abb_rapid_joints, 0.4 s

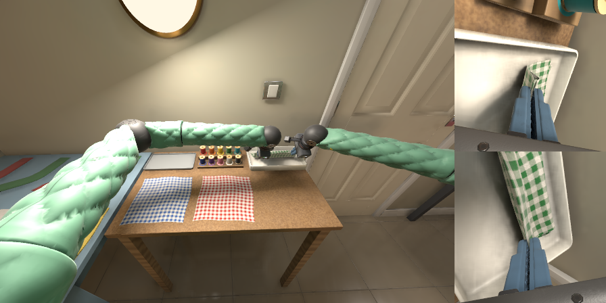R joints 81 68 -88 116 -125 65 -33, 791 -387 57, 57 -1 -82, 82 0 57, 2. L joints 87 10 -95 98 50 -84 1, 793 -202 57, 58 -1 -82, 82 -1 58, 2. Torso joints 558. Base. Camera 151 -9 533, 81 -3 -58, -4 -100 0
T_ROB_R: MoveAbsJ [81.1,67.9,-87.6,116.4,-124.9,64.6,-33.5], vmax, fine, tool0;
T_ROB_R: g_MoveTo 2.0;
T_ROB_L: MoveAbsJ [87.0,10.0,-94.5,97.7,50.4,-84.2,0.5], vmax, fine, tool0;
T_ROB_L: g_MoveTo 2.5;
Set_torso [557.8];
Set_base [0.0,0.0,0.0];

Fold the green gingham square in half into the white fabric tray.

T_ROB_R: MoveAbsJ [79.6,68.9,-88.1,118.1,-126.9,63.9,-31.9], vmax, fine, tool0;
T_ROB_R: g_MoveTo 2.5;
T_ROB_L: MoveAbsJ [86.3,10.1,-95.7,99.3,49.3,-84.3,2.5], vmax, fine, tool0;
T_ROB_L: g_MoveTo 0.0;
